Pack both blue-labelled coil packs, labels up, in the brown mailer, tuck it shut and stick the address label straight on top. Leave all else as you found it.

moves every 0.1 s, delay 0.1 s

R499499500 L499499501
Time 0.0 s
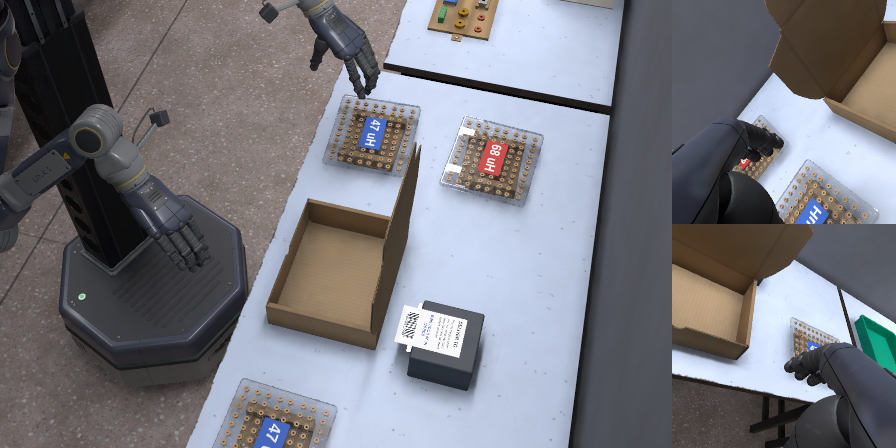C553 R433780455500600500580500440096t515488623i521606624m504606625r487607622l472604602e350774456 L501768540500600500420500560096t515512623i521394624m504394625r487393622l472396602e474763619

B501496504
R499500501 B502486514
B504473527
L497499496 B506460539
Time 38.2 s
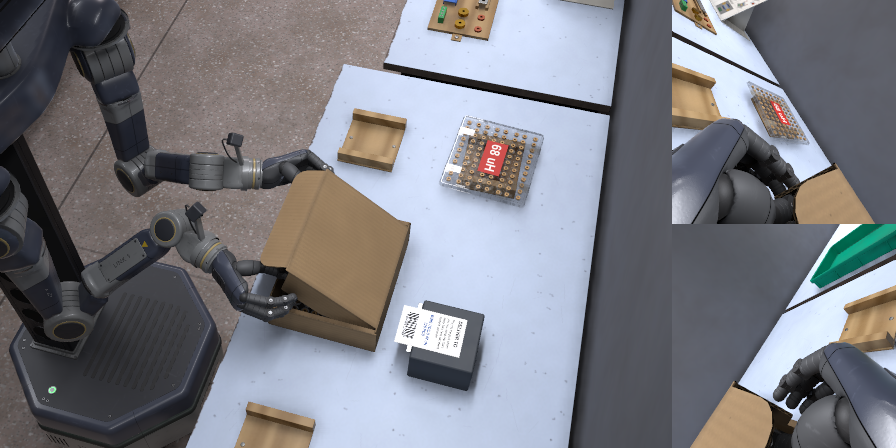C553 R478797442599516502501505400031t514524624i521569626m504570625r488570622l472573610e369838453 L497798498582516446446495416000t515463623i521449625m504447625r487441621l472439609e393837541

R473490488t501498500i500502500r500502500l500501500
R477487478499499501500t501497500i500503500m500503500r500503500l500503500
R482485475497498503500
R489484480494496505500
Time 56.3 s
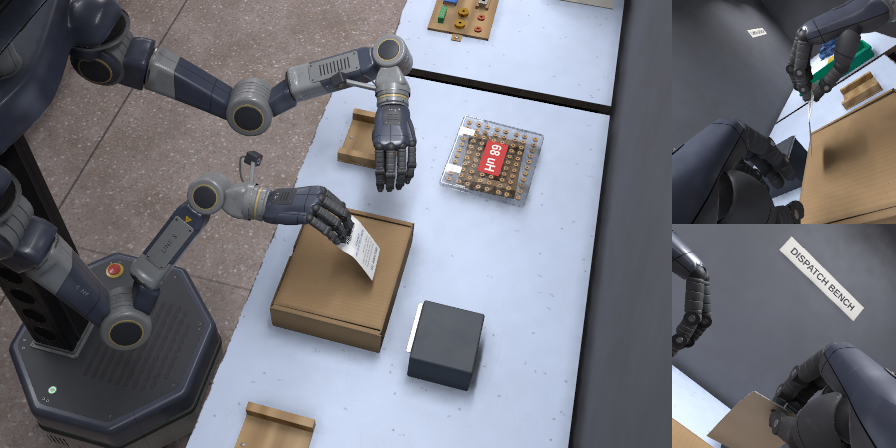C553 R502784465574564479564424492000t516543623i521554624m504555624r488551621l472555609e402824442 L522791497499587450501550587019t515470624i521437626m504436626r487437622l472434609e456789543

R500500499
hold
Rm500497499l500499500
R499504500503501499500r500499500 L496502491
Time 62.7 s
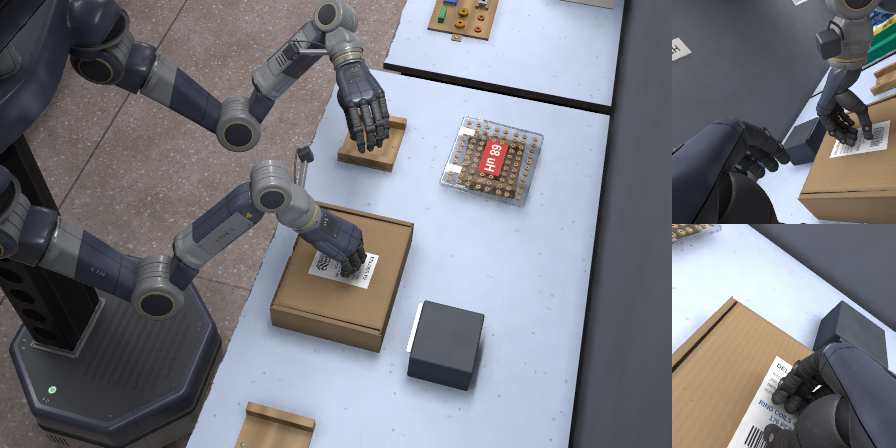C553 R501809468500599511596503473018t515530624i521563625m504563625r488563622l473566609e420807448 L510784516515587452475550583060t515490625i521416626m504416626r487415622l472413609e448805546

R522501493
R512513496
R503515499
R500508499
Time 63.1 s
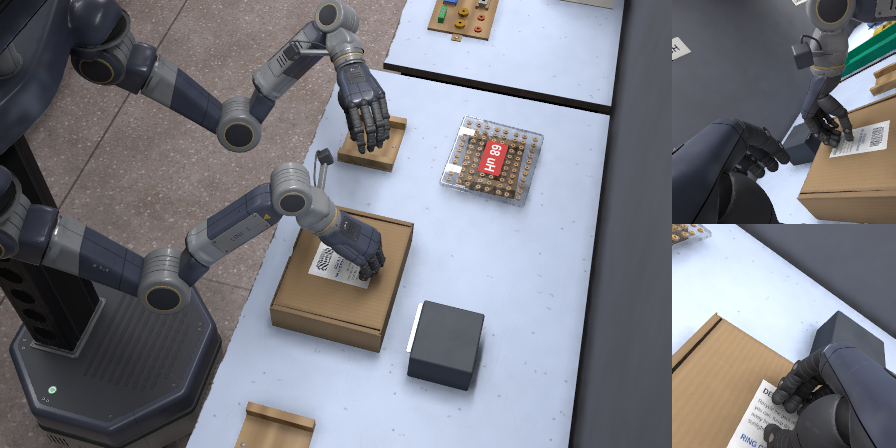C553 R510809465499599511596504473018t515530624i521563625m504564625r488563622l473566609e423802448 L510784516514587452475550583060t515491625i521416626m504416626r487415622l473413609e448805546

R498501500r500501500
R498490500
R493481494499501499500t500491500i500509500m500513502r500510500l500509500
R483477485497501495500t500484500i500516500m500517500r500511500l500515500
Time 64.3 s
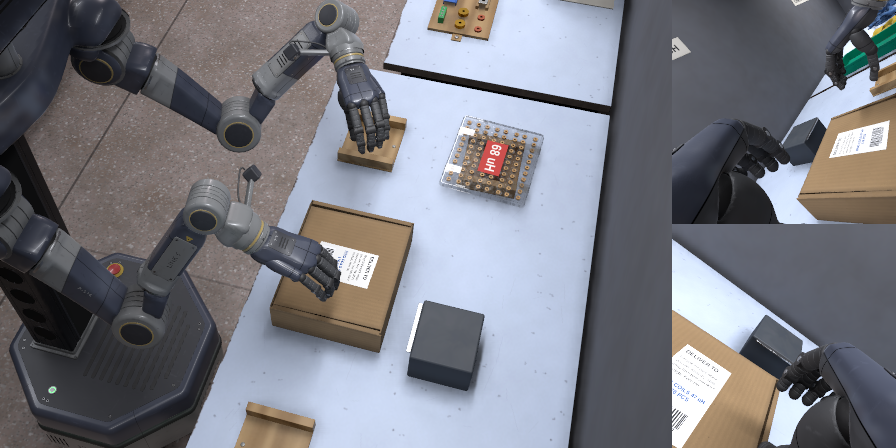C553 R488791442526596496593473473050t515514624i521579625m504580625r488580622l473582609e412815437 L510784516514587452475550583060t515491625i521416626m504416626r487415622l473413609e448805546

R476487477496500493500
R488494490498500497500
Re498500496
R500500501500500500500
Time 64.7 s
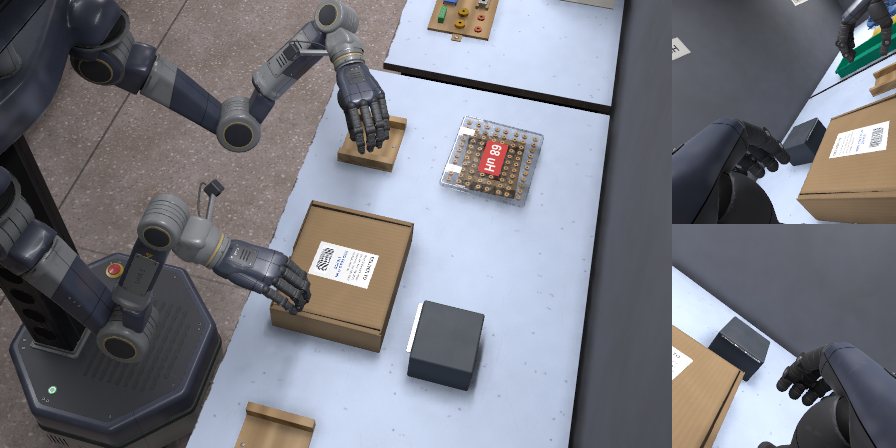C553 R479786433536593490589463475050t515514624i521579625m504580625r488580622l473582609e407818433 L510784515514587452475550583060t515491625i521416626m504416626r487415622l473413609e448805546

hold
hold
hold
hold
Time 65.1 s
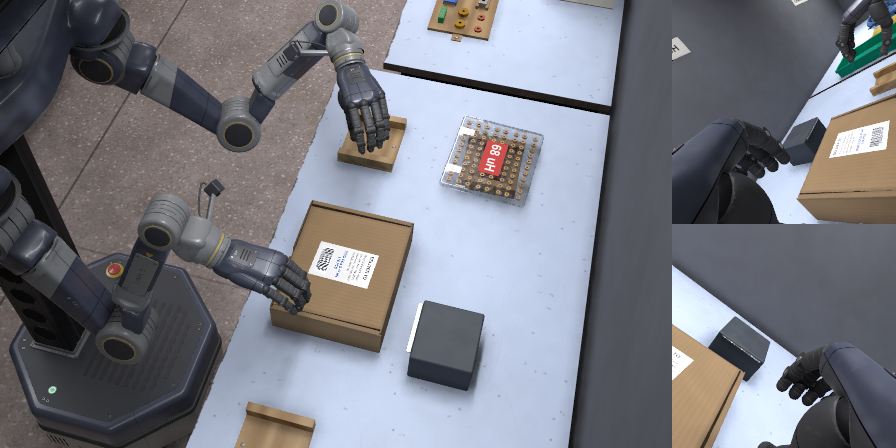C553 R479786433536593490589463475050t515514624i521579625m504580625r488580622l473582609e406818432 L510784515514587452475550583060t515491625i521416626m504416626r487415622l473413609e448805546

hold
hold
hold
hold
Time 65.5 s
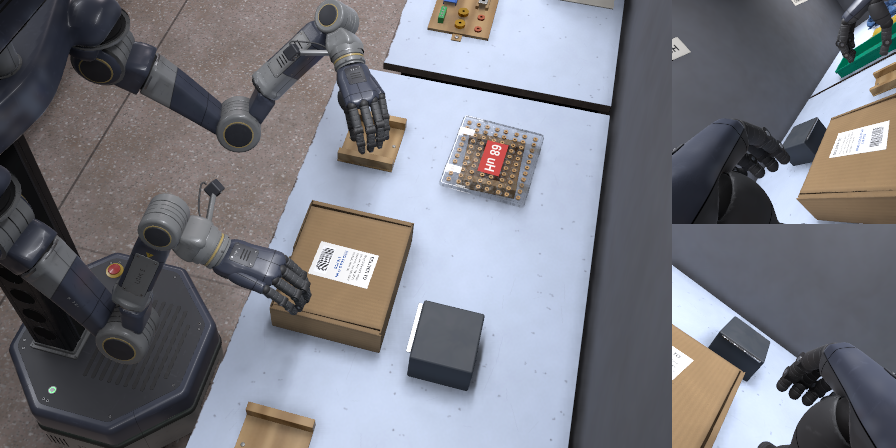C553 R479786433536593490589463475050t515514624i521579625m504580625r488580622l473582609e406818432 L510784515514587452475550583060t515491625i521416626m504416626r487415622l473413609e448805546

hold
hold
hold
hold
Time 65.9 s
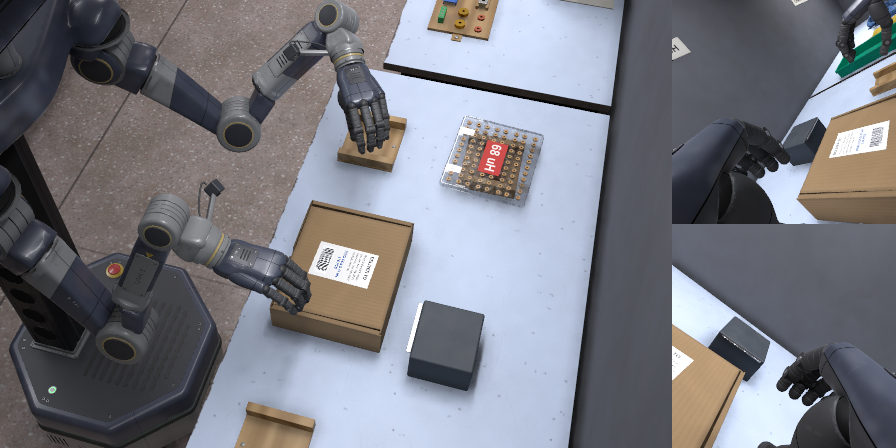C553 R479786433536593490589463475050t515514624i521579625m504580625r488580622l473582609e406818432 L510784515514587452475550583060t515491625i521416626m504416626r487415622l473413609e448805546

done
